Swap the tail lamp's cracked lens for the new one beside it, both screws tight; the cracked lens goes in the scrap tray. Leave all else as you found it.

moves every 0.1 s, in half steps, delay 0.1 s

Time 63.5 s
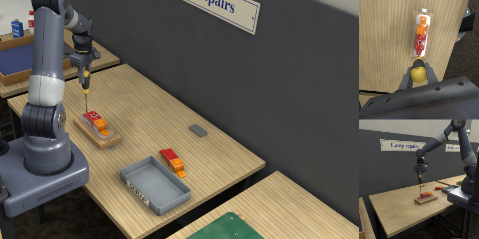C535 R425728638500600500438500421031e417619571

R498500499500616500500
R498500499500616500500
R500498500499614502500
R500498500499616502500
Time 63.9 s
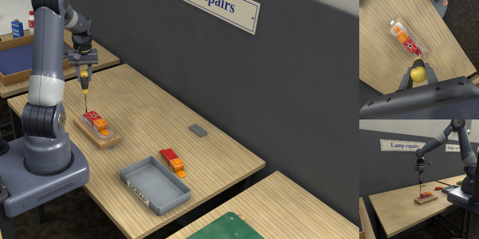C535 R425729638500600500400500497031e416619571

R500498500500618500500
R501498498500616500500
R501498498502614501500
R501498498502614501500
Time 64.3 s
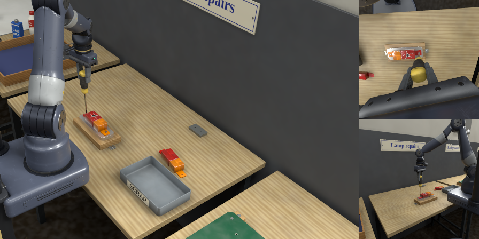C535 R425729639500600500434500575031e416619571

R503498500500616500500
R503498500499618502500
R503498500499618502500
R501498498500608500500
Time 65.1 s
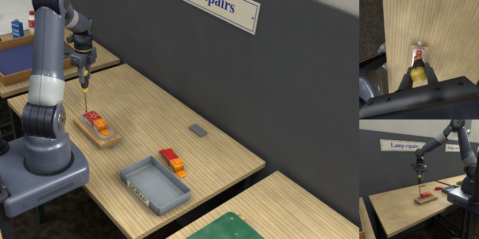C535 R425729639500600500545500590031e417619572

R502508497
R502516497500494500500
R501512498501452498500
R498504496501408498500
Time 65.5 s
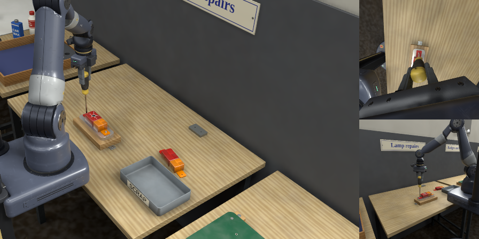C535 R425731639500600500531500595031e417620573

R498502496500388500500
R500502497500384500500
R501502496500382500500
R499502494500384500500
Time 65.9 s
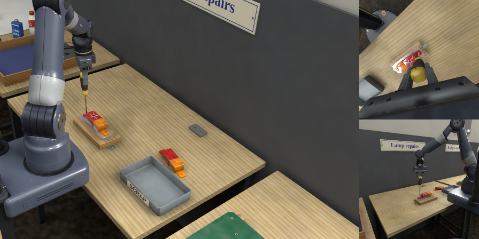C535 R425731639500600501447499585031e417619572

R499502494498386499500
R499502494498386499500
R502502494498384499500
R503500492498382499500
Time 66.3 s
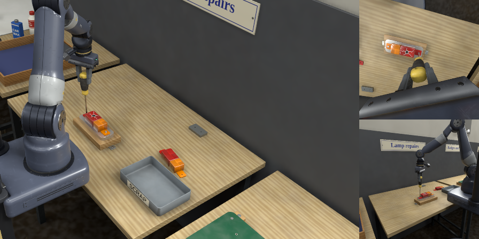C535 R425731639500600501401500515031e417619572

R505500494498382499500
R504500495498386499500
R504500495497384498500
R504500495498384496500
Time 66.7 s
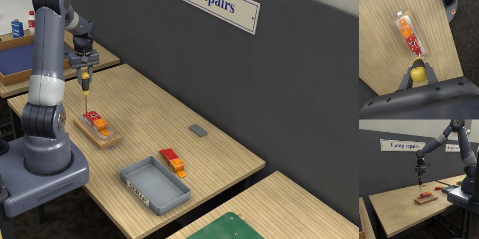C535 R426731638499600501426500433031e417619572

R504500495500384497500
R504500495500384497500
R504500498498382496500
R503500500498382496500
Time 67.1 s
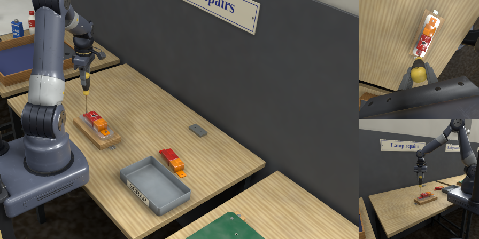C535 R426731638499600501504501400031e417619572

R503500500500384497500
R504500498500384497500
R503500500500384497500
R501500498500390497500
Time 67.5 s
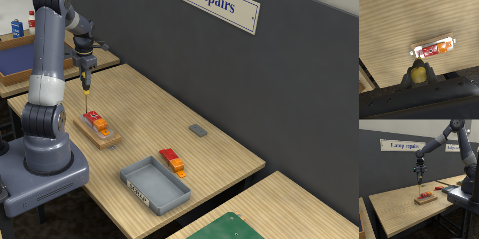C535 R426731639499600500580501439031e417620573

R501500498500432497500
R502500497500478497500
hold
hold
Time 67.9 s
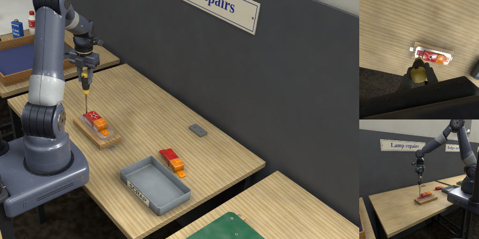C535 R426731639499600500594501466031e417620573

R507482501500502497507
R518468506501506496500
R551478532506522489500
R585502556511538483500
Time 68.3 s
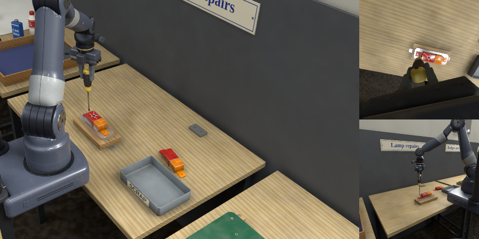C535 R431727642504600502591497459031e418620572

R604522568513544480500
R612532572519546479500
R612534572520546480500
R610534570522546482500
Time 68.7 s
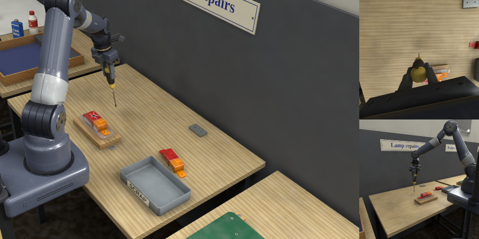C535 R455733657520598509571492430032e425627585

R608534569525544481500
R604536565524542483500
R581544553521532486500
R553554533517522491500
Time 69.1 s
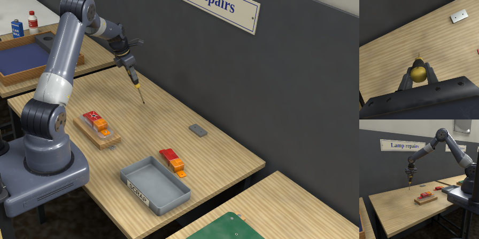C535 R476742671536592516547497412032e433639597

R499558502509512495500
R452558478
R430564466
R433574466
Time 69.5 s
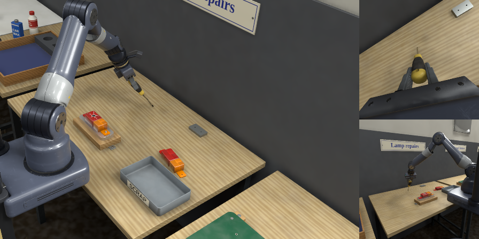C535 R470755669539590518542500409032e430642601

R442584470
R453588476500500503500
R466586481
R480574487
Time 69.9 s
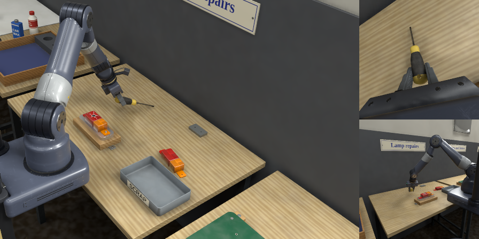C535 R459774664538591518542500409032e427650608

R489552491500500500500
R495528496
R498512496
R500502497
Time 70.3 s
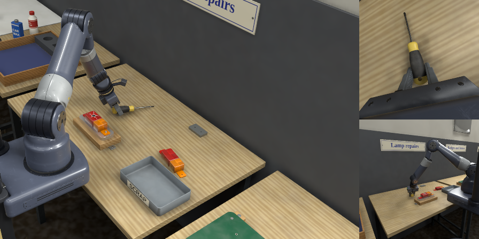C535 R458782664539590518542500409032e426656612

hold
hold
R500498497500500500526
hold
hold
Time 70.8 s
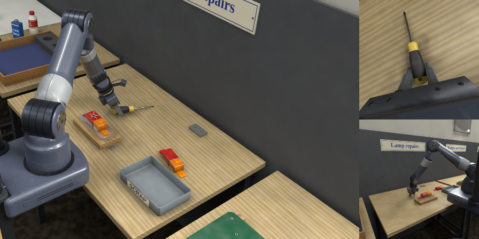C535 R458782663539591518542500409040e426656612

hold
hold
hold
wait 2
R495486496
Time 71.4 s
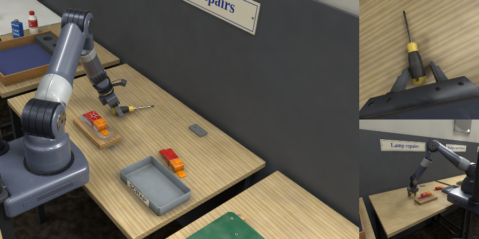C535 R458782663539591518542500409058e426656612

R488472493502502501500
R480450487505510504500
R475434483509524507497
R475440480519554515500
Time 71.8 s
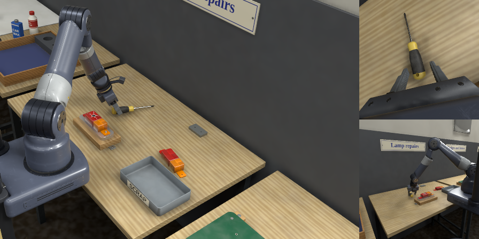C535 R454773661538591518534505406055e424647607

R473458479530584523497
R476472479533598526500
R478478480532600527497
R479484481530600526500
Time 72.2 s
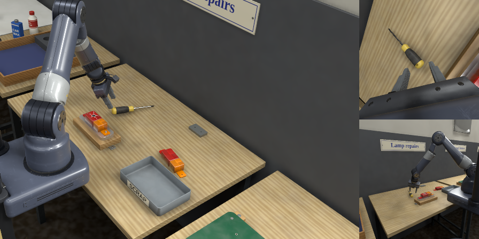C535 R448765657532593516464527411049e422641601

R480486480527600524497
R480488480526600522500
R481488482527602524497
R481490482524602524500
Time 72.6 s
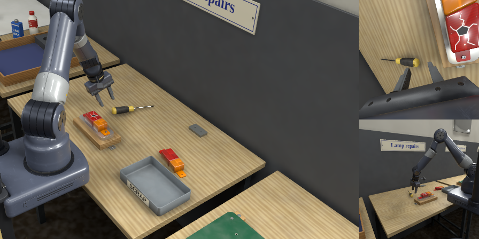C535 R444763654527595513414530459044e421637598

R480490480521604522497
R480490480520606520500
R480492480520604520497
R482494481518604519500
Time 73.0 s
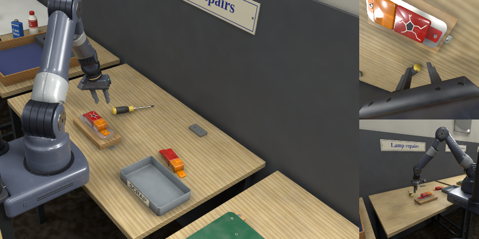C535 R440761650521597510409516538038e420635596

R481494482516604518497
R479492481514606518500
R480492480512606517497
R482494481511606516500
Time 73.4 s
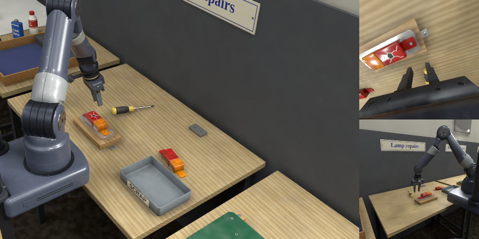C535 R435760647514599507464499593032e420633593

R481496482509606515497
R481496482506608515500
R480496480505608514497
R480496480503608512500
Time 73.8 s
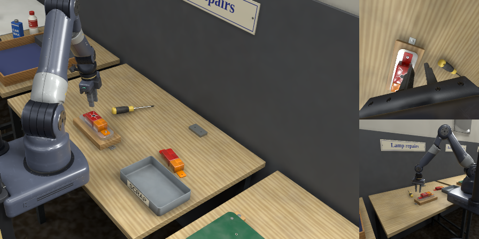C535 R431759643508600504544493590026e419632592

R481500482503606512497
R482504484501604511500
R485508483498596509497
R488514486498568506500
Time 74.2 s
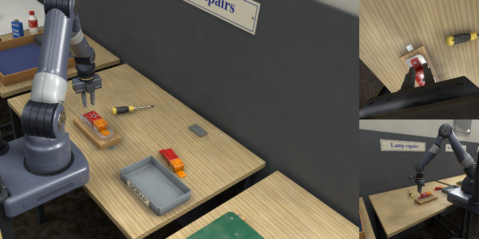C535 R427760639502600501595498531020e419631592

R493518492500534503497
R498512496500514500500
hold
hold
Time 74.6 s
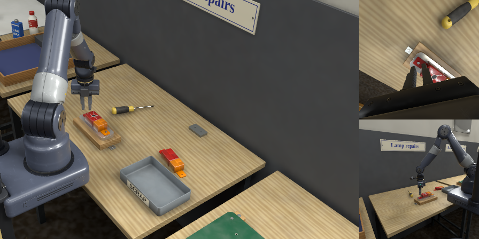C535 R426763638500600500600500507016e419633593

hold
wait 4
R498500503
R495504506502498501500
R496520505
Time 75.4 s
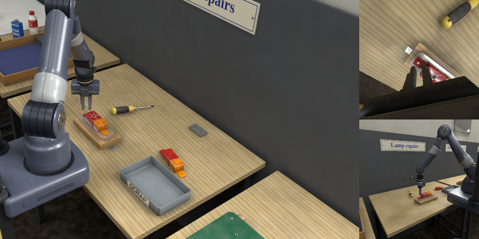C535 R425763639500600500600500507016e419633594

R499534502
R500534497
R502524494500500500500
R502516494
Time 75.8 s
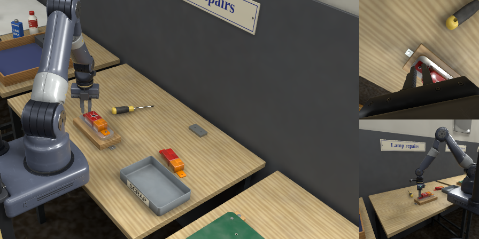C535 R425770639500600500600500508016e420637598

R501512496
hold
hold
R501504498500500500484
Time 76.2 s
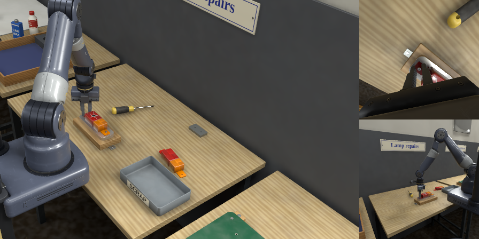C535 R425771639500600500600500508016e420638599

hold
hold
hold
R500504497
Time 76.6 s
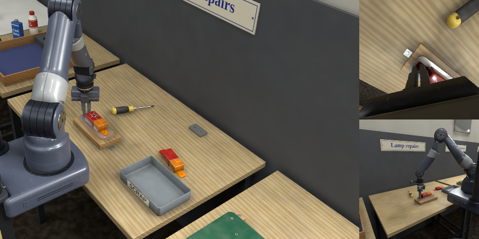C535 R425771639500600500600500508008e420638599

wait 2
R500502497500454500500
R500498497500406500500
R500498497500390500500
R500498497500390500500
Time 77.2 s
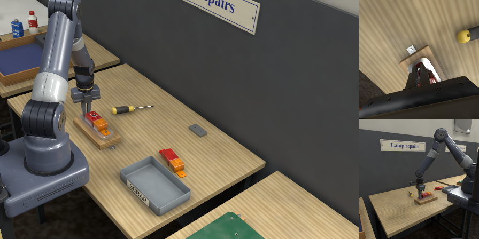C535 R425771639500600500574500568008e420638599

R500498497500390500500
R500498497500390500500
R500498497500390500500
R500498497501392498500
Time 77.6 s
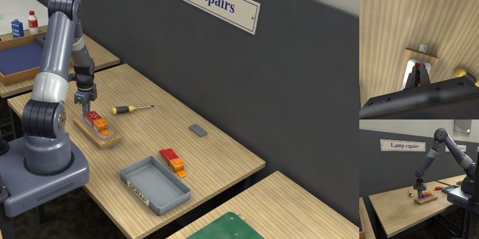C535 R425771639500600500510500600008e420638599

R500498497503390500500
R500498497500388500500
R500498497500388500500
R500498497500390500500
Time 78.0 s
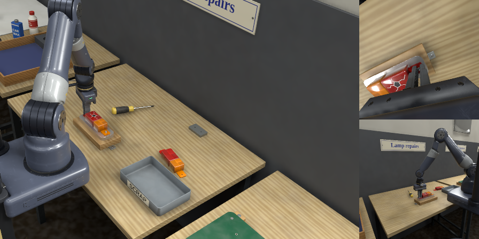C535 R425771639500600500433500574008e420638599

R500498497500390500500
R500498497500388500500
R500498497501388498500
R500498497501388498500
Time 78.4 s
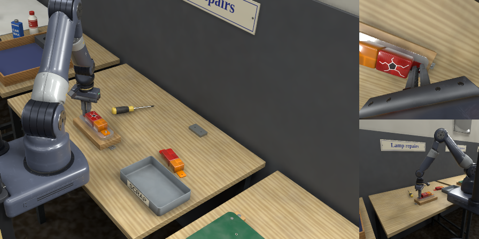C535 R425771639500600500400500499008e420638599

R500498497501390498500
R500498497500392500500
R500498497500390500500
R500498497501390498500
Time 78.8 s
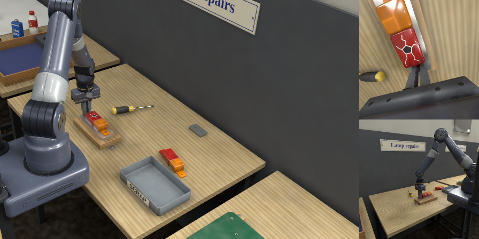C535 R425771639499600500433500426008e420638599

R500498497501388498500
R500498497501390498500
R501498498501390498500
R501498498501390498500
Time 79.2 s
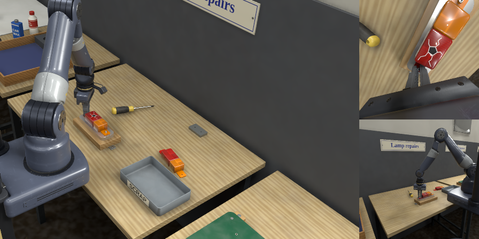C535 R425771639500600500511500401008e420638599

R501498498500390500500
R501498498500388500500
R501500498501390498500
R500498497501398498500
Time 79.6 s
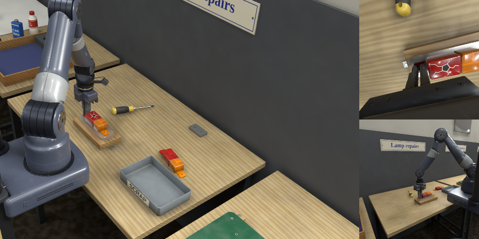C535 R425771639500600500586500449008e420638599

R500496497500436500500
R501492498500476500500
R501494498
hold
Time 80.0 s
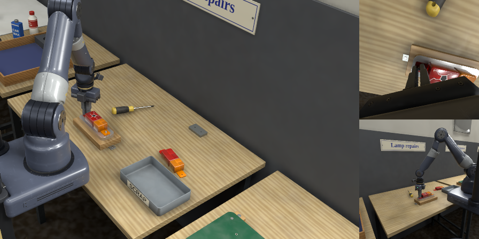C535 R425770639500600500594500467008e420637598

hold
R500486497
R501470498
R511448499500510500500
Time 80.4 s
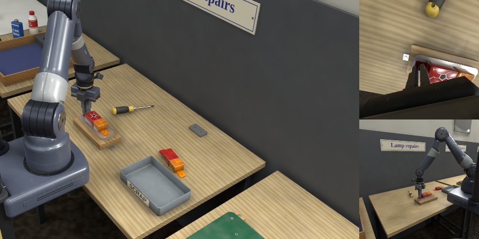C535 R425767639500600500594500467008e419635596

R528434496500524500500
R566442496500556500500
R601468495499586502500
R618492495499600502500
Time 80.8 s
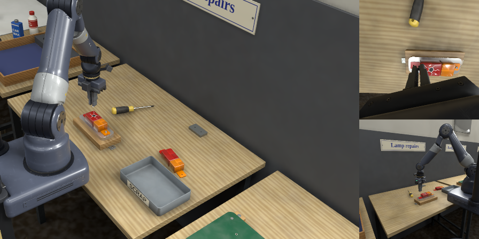C535 R442756638499600500567501425008e426630589

R621506495500602500500
R619512494501602498500
R622514493498604499500
R618514495498600499500
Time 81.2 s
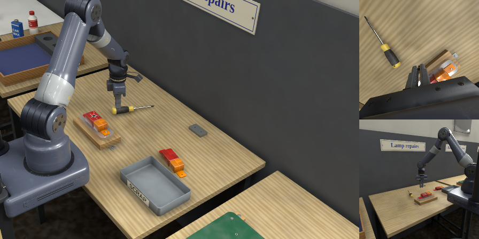C535 R465758637499600500504500400008e440635589

R616514494500602500500
R616514494500602500500
R619514494500604500500
R618514495498602499500
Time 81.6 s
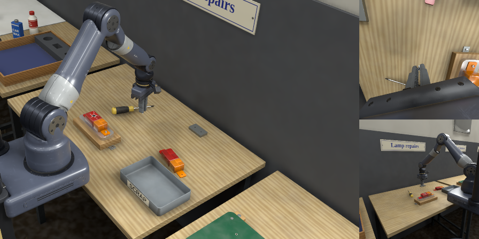C535 R494762636499600500426499433008e454643590

R619514494498604499500
R618514495501604498500
R618514495501604498500
R616512494500602500500
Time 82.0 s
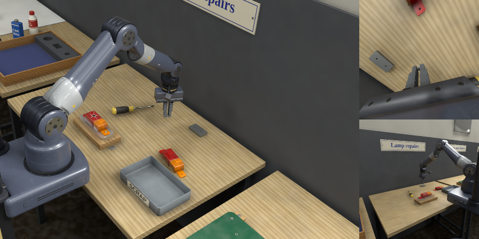C535 R517765636500600500400500496008e468655589

R612512493500598500500
R605512495500592500500
R595514495501584498500
R579518496501572498500
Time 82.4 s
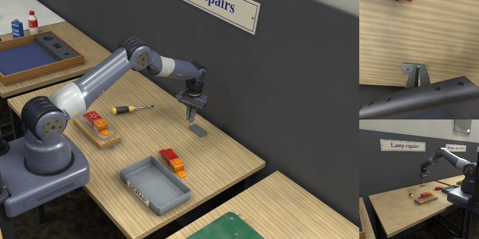C535 R540768635499600500421499561008e480673588

R564524496501556498500
R537524498500532500500
R516520499500514500500
R502510501
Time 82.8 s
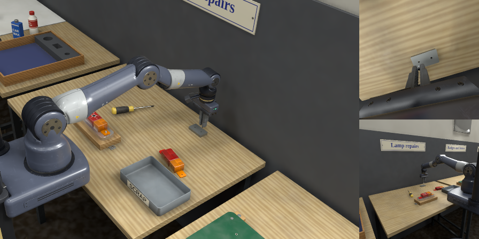C535 R550774634499600500441499581008e485687588

hold
hold
hold
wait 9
R497502498
